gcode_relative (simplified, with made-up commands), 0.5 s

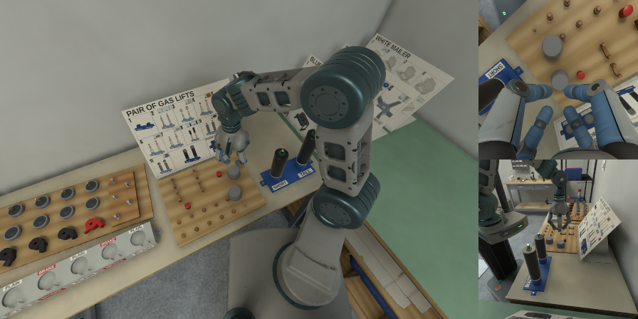R 432 193 158, -1 -2 -100, 79 61 -2, 33, tips 0 -26 158, 26 0 158, 0 26 158, -26 0 157. Base. Head 1 57. Camera 10 164 786, 55 1 -84, 2 -100 0

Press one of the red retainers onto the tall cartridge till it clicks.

G91 G1 X1.1 Y55.1 Z-72.4 A0.0 B-0.3 C10.9 S32.6
